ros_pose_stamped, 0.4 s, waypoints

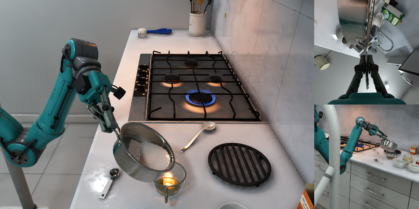R 880 -204 1119, 41 -81 -42, 71 -1 71, 5. Camera 993 -703 1462, -1 86 -50, 100 1 0
pose: {position: {x: 0.8804, y: -0.2040, z: 1.1193}, orientation: {x: 0.707, y: 0.457, z: -0.056, w: 0.537}}
gripper: {position: 0.0048}

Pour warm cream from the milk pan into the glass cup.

pose: {position: {x: 0.8897, y: -0.2014, z: 1.1324}, orientation: {x: 0.703, y: 0.477, z: -0.085, w: 0.521}}
gripper: {position: 0.0000}
